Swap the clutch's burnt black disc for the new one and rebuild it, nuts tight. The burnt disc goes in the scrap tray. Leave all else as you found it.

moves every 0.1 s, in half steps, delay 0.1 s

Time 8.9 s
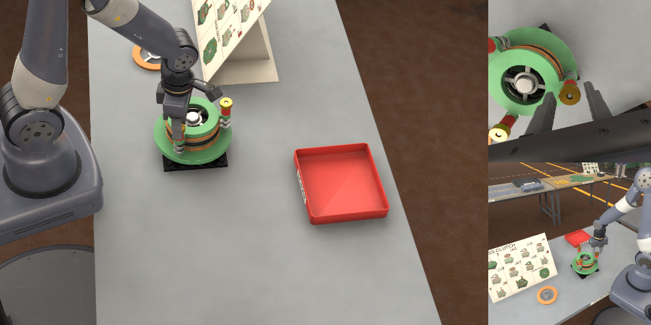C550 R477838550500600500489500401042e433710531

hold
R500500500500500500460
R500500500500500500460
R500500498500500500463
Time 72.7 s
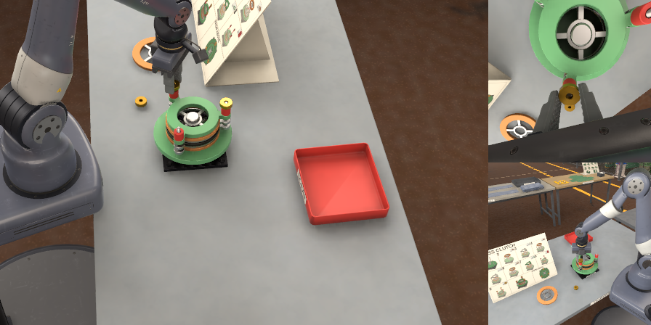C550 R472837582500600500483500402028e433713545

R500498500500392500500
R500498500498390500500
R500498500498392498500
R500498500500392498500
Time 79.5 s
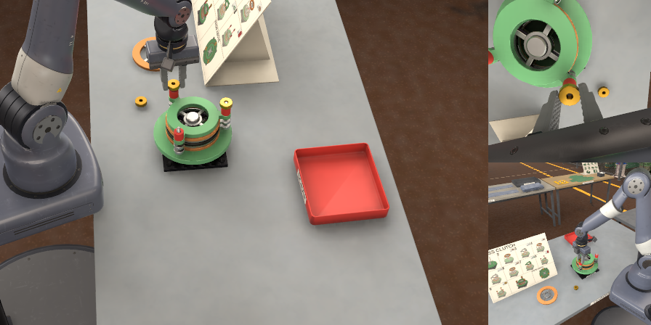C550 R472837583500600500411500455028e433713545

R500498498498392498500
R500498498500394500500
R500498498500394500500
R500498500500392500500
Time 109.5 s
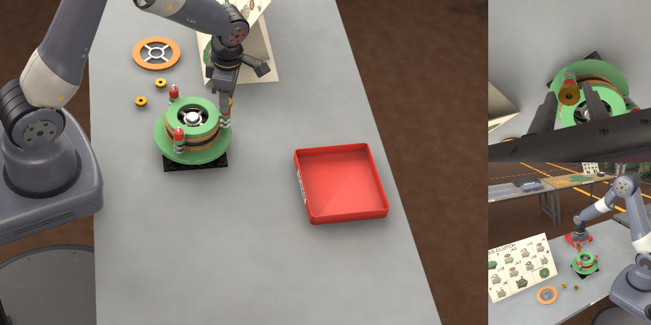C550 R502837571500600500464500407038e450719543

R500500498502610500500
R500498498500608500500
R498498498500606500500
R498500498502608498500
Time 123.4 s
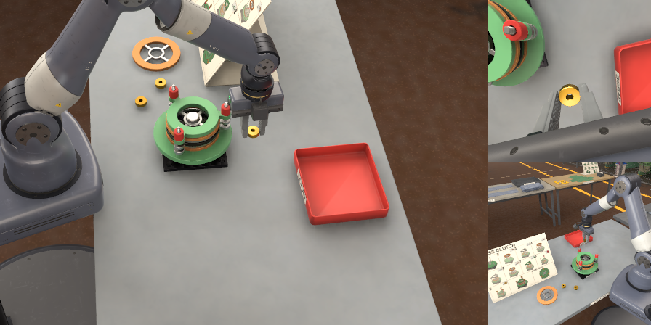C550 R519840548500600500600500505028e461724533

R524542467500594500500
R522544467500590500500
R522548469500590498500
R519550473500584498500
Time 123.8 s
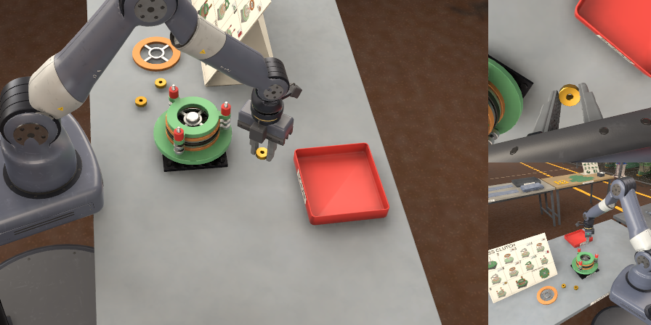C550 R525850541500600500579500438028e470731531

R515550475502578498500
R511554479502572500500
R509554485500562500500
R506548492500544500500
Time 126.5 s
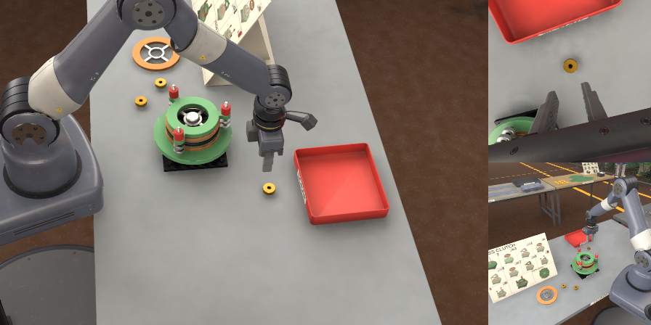C550 R522842537500600500515500401035e462724528

R425430520
R413446523
R403460527
R397472528
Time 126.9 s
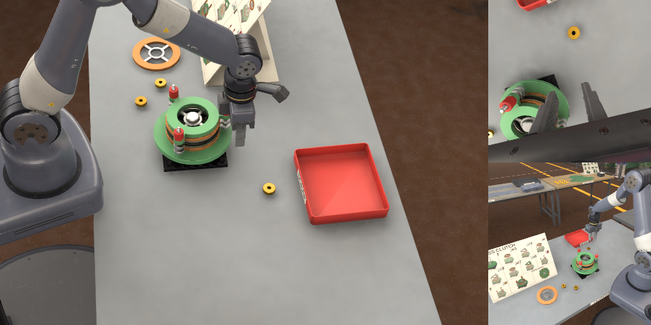C550 R504829542500600500515500401035e444714529

R393480530
R397492528
R407506525
R429518520
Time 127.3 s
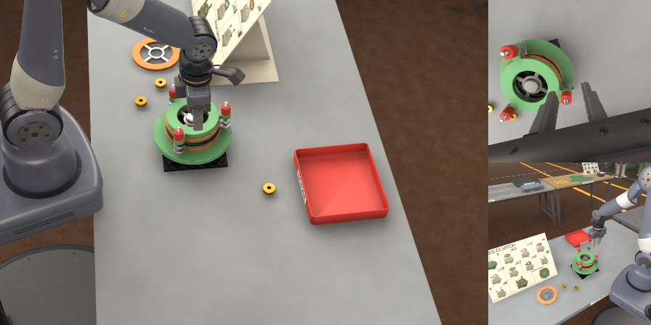C550 R482827548500600500515500401035e427708528

R461526512
R484522505502500500500
R494512500
hold
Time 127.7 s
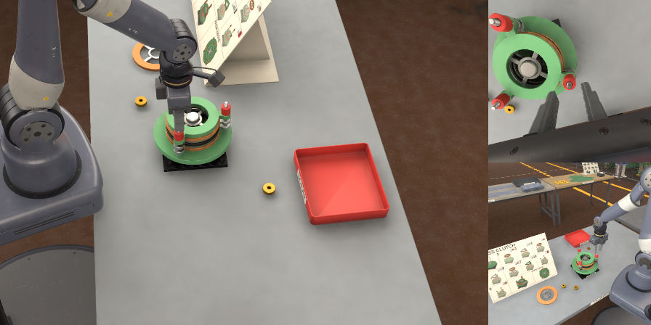C550 R476832550500600500515500401035e427708529

hold
R502508500
R502518500
R500530500
R500538498500498500500
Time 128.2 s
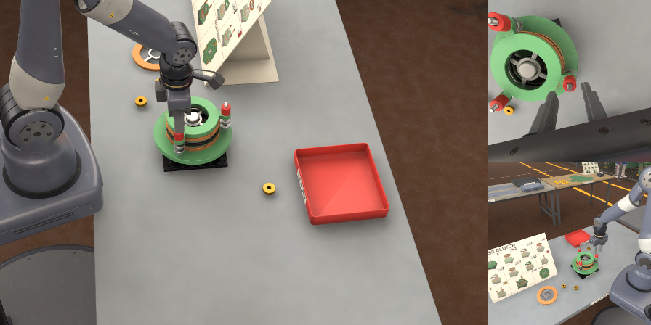C550 R477835550500600500515500401035e430709530

R500536498
R500528500
R500518500
R500510500
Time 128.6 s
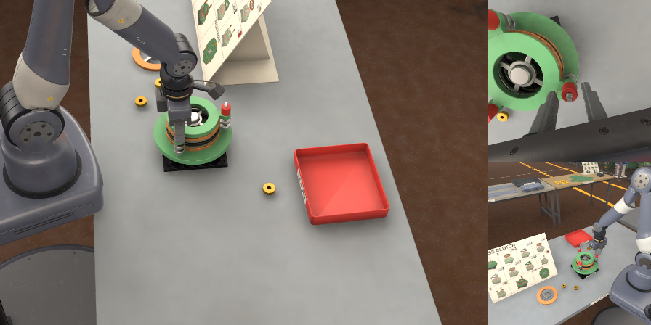C550 R477842550500600500515500401035e437711533

R500504498
hold
hold
R500498500500500500465
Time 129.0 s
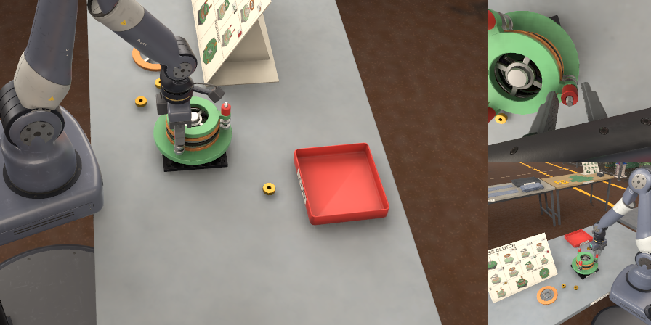C550 R477843550500600500515500401035e437711533

hold
hold
hold
hold
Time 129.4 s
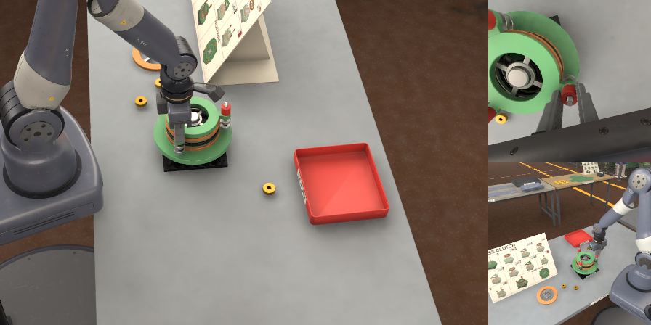C550 R477843550500600500515500401021e437711533

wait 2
R498490498
R498478498
R500462498
R500452498
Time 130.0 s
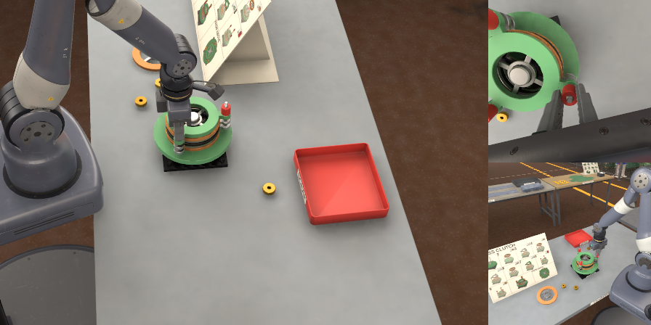C550 R477839550500600500515500401021e433710531

R500458500
R500472500
R500486498
hold
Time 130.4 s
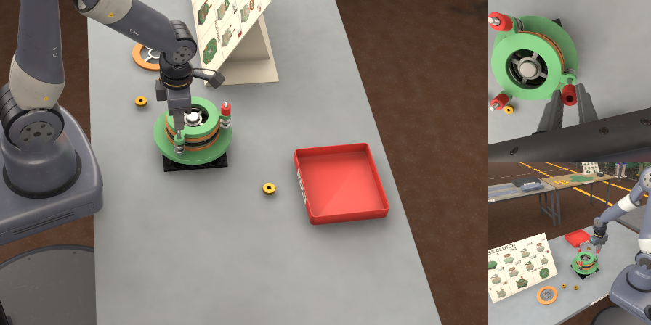C550 R477832550500600500515500401021e427708529

hold
R500500500
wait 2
R502488498
R510476493
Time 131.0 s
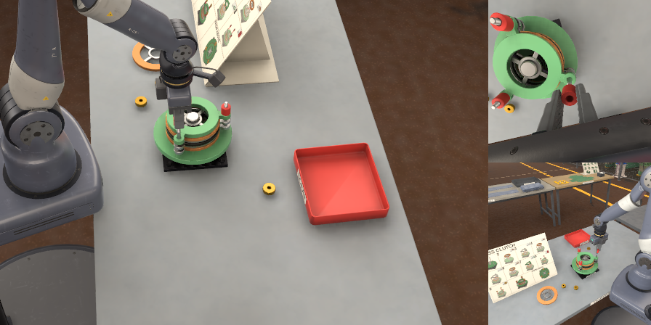C550 R477831550500600500516500401021e426708529

R535476482
R561484473
R582502464
R594518459
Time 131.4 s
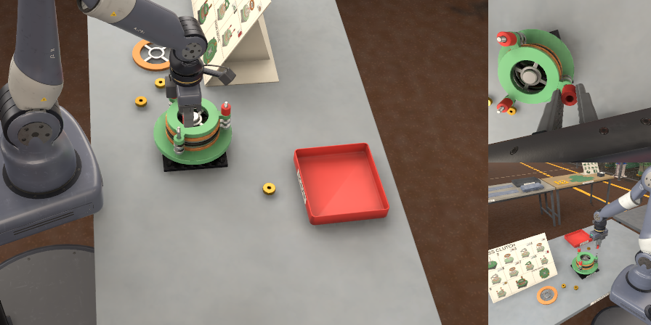C550 R486827546500600501516501401021e432709528

R590534459
R580544464
R569558470
R557572475
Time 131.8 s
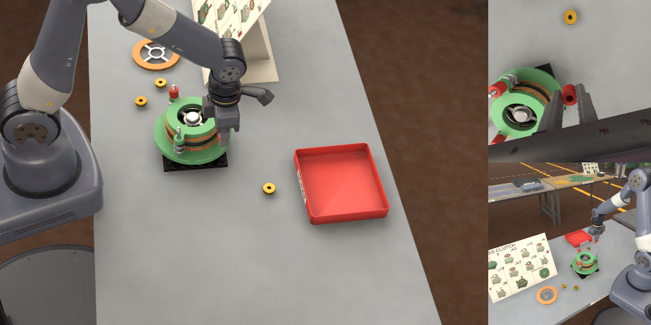C550 R505835538500600501515501401021e451717528

R543586480
R531598484
R520596491
R510586495
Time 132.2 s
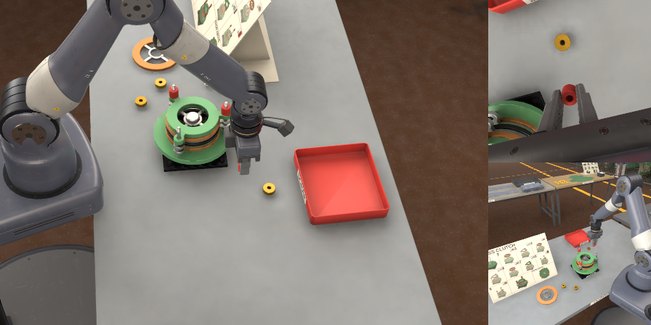C550 R514855534500600500515500401021e468729528

R502566500
R500546500
R498530500
R498516500
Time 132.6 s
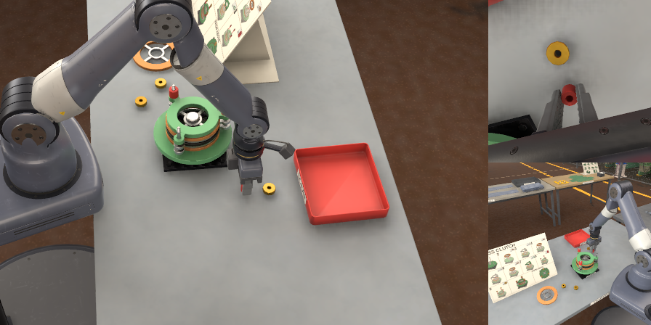C550 R515868533500600500515500401021e475736528

R498506500
hold
hold
R500500500
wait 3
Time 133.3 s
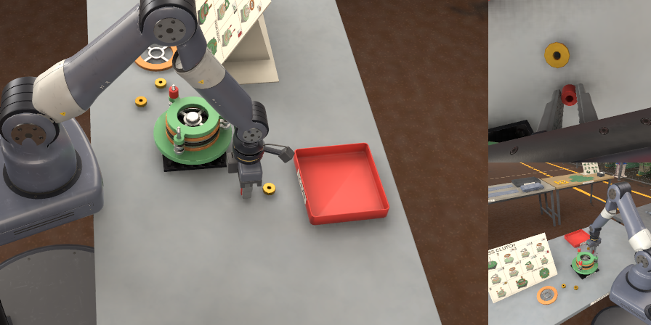C550 R516869534500600500515500401021e475737528

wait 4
R498498500500500500514
hold
hold
R500500498
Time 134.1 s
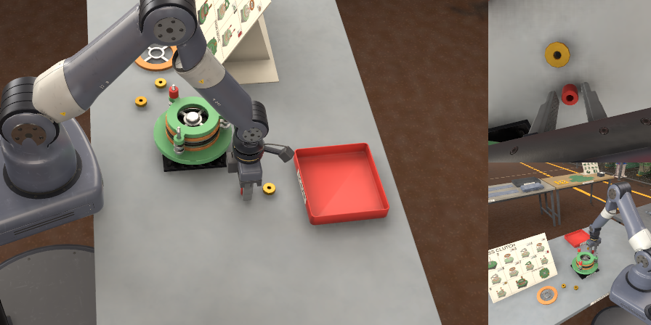C550 R515869534500600500515500401035e475736529

R500498498
R498488498
R498474500
R498452500
R496428502
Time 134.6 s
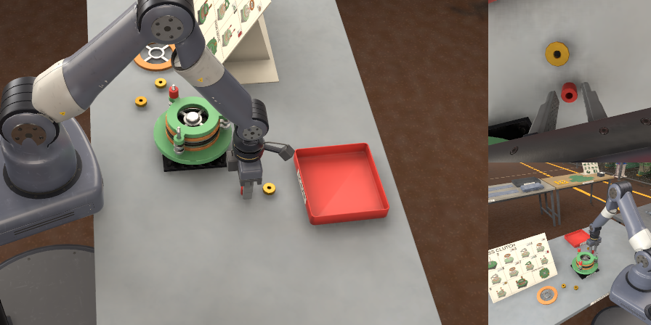C550 R515866534500600500515500401035e472733528

R490410507
R485406515
R475408525
R466410536
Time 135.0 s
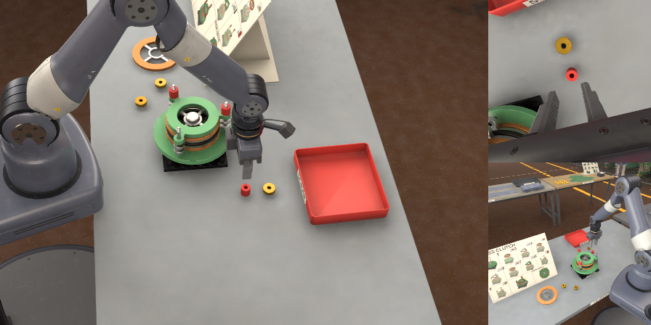C550 R513846536500600500515500401035e457721528

R456420546
R449432557
R443448563
R438458569
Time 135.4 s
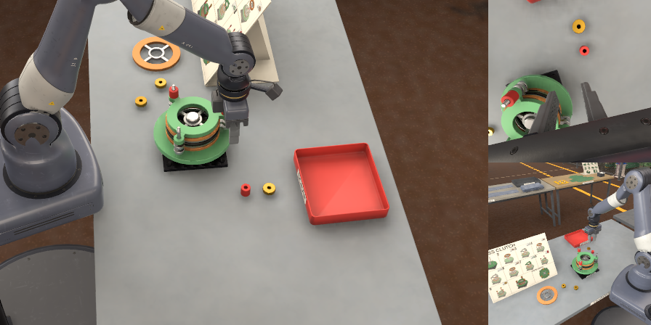C550 R503830547501600500516500401035e442713531

R436466572
R436474574
R432482576
R432490578
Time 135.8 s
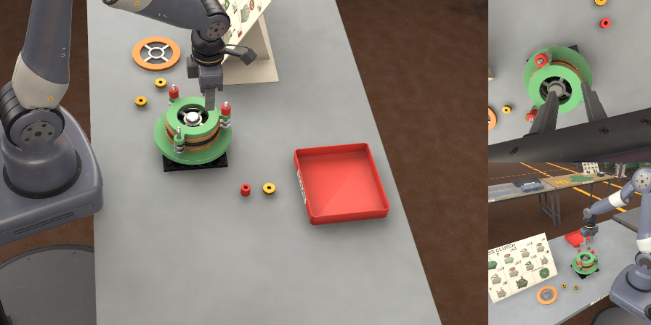C550 R489823564500600500516500401035e430709534

R434502574
R438514569
R453532555
R468544536
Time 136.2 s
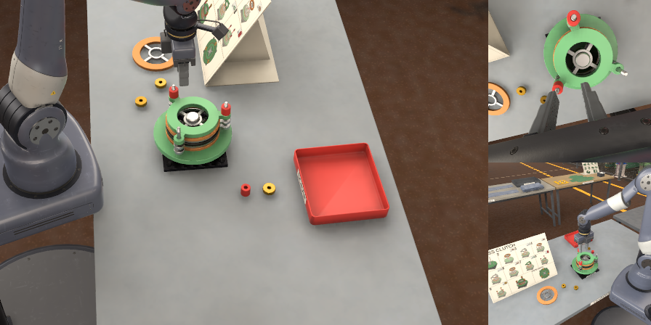C550 R475824579501600499516499401035e427710539

R483540519
R494528506
R500514500
R500504498
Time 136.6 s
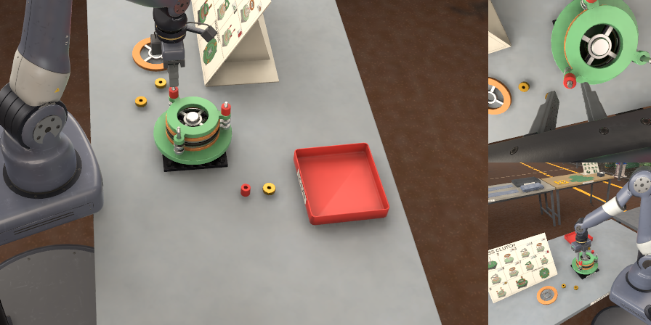C550 R472832583500600500515500401035e430711543

hold
hold
R500514498
R500530498
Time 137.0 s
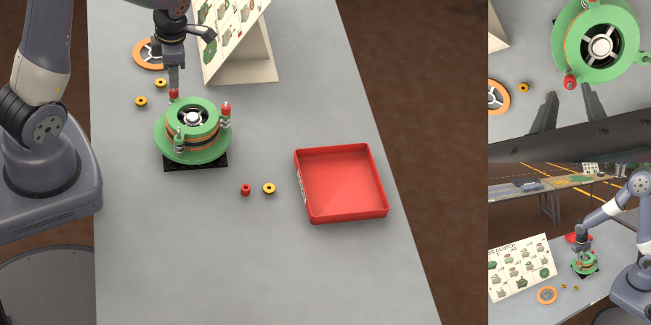C550 R472833583500600500515500401035e431712543

R500540500
R500542500
R500534498
R500518498
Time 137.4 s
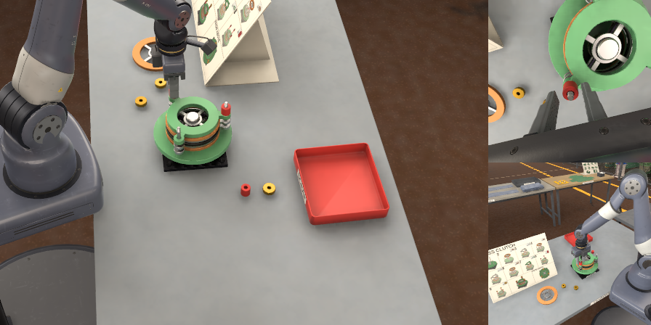C550 R472842583500600500515500401035e436715548

R500508498
hold
hold
R500500498502502500465
hold
